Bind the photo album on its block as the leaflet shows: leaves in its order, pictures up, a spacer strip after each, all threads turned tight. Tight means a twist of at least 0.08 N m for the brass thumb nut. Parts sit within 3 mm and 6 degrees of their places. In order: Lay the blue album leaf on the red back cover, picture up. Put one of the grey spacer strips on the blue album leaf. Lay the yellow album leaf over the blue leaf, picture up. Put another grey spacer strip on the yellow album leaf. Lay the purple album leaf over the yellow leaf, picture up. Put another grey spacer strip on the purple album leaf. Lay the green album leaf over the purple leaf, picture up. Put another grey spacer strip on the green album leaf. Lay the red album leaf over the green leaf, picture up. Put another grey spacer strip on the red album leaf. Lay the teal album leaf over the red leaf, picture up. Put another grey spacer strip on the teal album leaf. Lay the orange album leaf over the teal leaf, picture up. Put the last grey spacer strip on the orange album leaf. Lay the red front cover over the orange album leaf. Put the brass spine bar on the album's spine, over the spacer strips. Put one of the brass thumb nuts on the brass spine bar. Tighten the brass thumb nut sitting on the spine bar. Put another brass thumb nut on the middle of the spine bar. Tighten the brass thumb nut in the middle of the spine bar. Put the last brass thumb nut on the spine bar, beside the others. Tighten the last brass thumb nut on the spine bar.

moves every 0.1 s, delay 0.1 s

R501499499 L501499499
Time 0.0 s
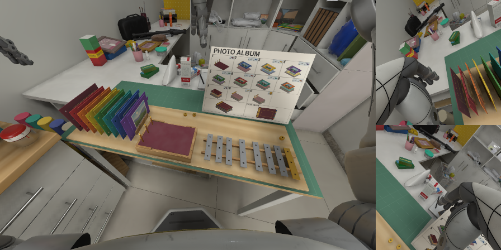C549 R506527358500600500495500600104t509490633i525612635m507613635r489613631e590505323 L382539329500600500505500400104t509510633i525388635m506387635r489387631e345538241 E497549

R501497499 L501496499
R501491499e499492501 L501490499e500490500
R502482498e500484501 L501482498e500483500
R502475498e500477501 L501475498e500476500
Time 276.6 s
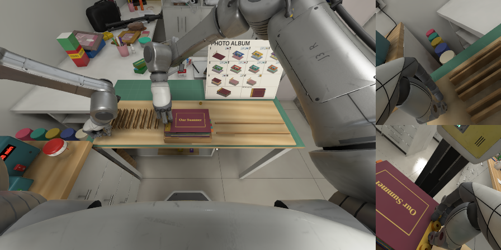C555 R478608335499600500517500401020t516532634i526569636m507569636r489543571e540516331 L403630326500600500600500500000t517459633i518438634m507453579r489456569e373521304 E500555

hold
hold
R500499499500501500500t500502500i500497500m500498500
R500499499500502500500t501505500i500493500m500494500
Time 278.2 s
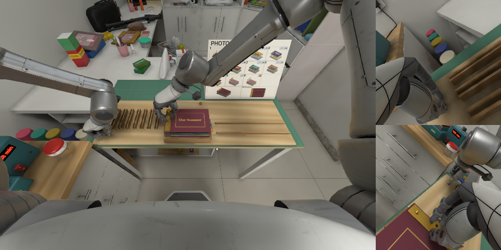C555 R478608335501600500400501491007t517538634i526562635m506561635r489544565e567503328 L402630326500600500600500500000t517459633i518438634m507453579r489456569e372521304 E500555

R500498498501563501500t501517494r500501497
R499499498502562500500t501517494
R499499498501562499500t501517494r500501498e446481490
R499499499501562499500t501517494
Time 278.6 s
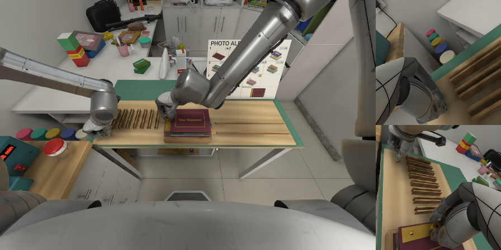C555 R478608335499600499430501572007t517538634i526561635m506562635r489545562e561496324 L402630326500600500600500500000t517459633i518438634m507453579r489456569e372521304 E500555

R499498499502563499500t501517494r500501499e427482479
R499498499502559498500t501517494r499501499
R499499498502538498500t501517494
R500499498501515499500t501517494e478496491
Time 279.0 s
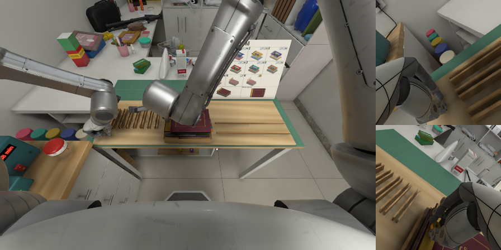C555 R478608335499600499506501600007t517538634i526561635m506562635r489546560e536490318 L403630327500600501600500500000t517459633i518439634m507453579r489456569e373521304 E500555

Rt501516495m500493497 L501504499
Rt501516495
Rt501516495i497490497
Rt500516495
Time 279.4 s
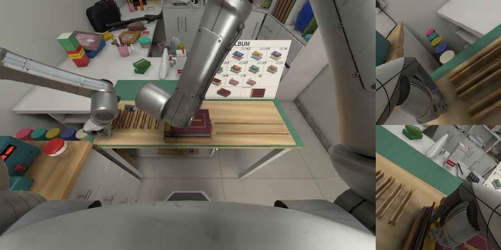C555 R478608335500600500512500599007t517538634i526562635m506562635r488546560e531489315 L403630327500600500600500500000t517459633i518438634m507453579r489456569e373521304 E500555

R500498499t500516495
Rt500516494
Rt500516494
Rt500516494
Rt500516494
Rt500516495
Rt500508497i499495498m500496498
R500498499500499500500t500499500i500499500m500499500
R500499499500496500500i500501500m500501500
R500499499500494500500
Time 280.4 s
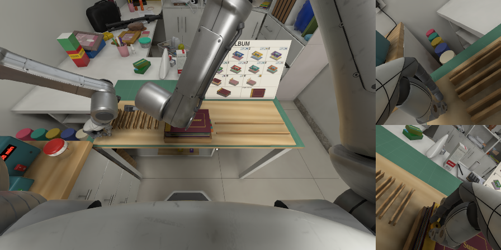C555 R478608334500600500511500599009t516538634i526563636m506563635r488546560e530488315 L403630326500600500600500500000t517459633i518438634m507453579r489456569e373521304 E500555

R500499499500485500500t500499500i500501500m500501500
R501499499500472500500i500501500m500501500
R501499500500458500500t499495499i499505499m500505499r500500501e548510517
R501500500499447501500t499496500i500506499m501505499r500498505e561515519
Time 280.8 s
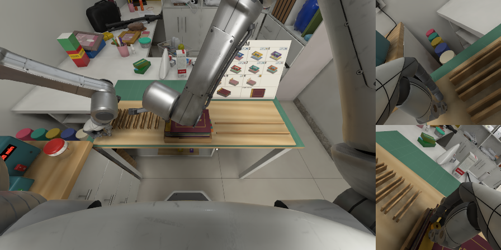C555 R478608335501600500489500599012t516536634i526564636m506565636r488546560e537489318 L403630327500600500600500500000t517459633i518439634m507453579r489456569e373521305 E500555

R501500500499440501500i500504499m501505499r501497507
R503500500499437501500m501501500r501497507
R503500500499437501500r501499506
R503500501499437501500r500500504
